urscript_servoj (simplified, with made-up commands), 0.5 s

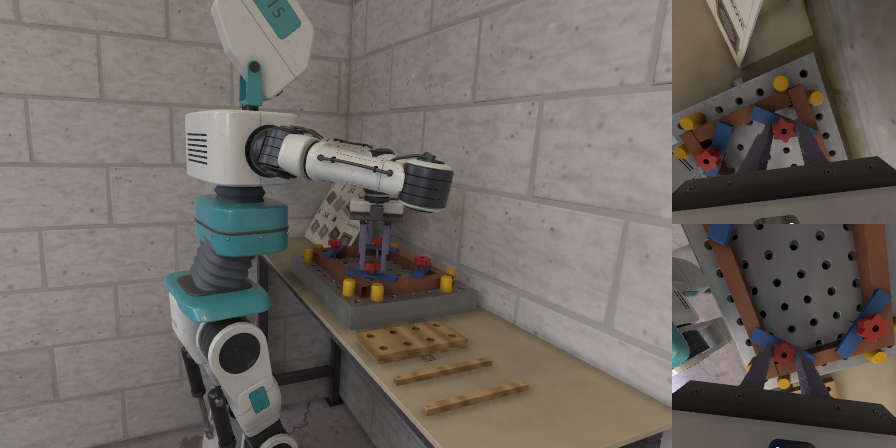R joints 71 66 -74 138 -96 94 -162, 301 -238 115, -1 0 -100, 80 -59 -1, 41. L joints 92 5 -97 73 94 -84 133, 493 -19 115, 0 1 -100, 91 -41 0, 41. Torso joints 390. Base. Camera -353 -1058 424, 54 82 -19, 84 -54 3
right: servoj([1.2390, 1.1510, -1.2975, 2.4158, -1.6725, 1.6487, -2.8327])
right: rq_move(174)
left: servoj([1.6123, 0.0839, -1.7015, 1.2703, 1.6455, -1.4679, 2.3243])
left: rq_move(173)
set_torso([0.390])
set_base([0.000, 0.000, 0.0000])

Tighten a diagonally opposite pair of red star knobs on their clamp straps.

right: servoj([1.2190, 1.1515, -1.2862, 2.4205, -1.6908, 1.6506, -2.0998])
right: rq_move(193)
left: servoj([1.6097, 0.0858, -1.7058, 1.2671, 1.6508, -1.4606, 1.6495])
left: rq_move(193)
set_torso([0.392])
set_base([0.000, 0.000, -0.0005])
